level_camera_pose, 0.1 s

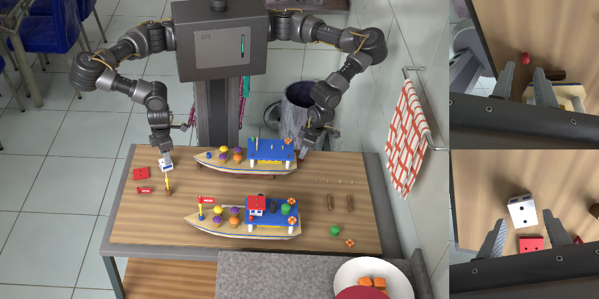R -239 1255 1249, 0 100 0, 41 0 -91, 55. L 285 1269 1280, -19 98 8, -37 0 -93, 29. Base. Camera 1328, -1 70 72, 100 1 0
R440814562500600500541500409055 L571817570481598508463500407029 B500500500

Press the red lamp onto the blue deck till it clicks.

L571818570481598507463500407029
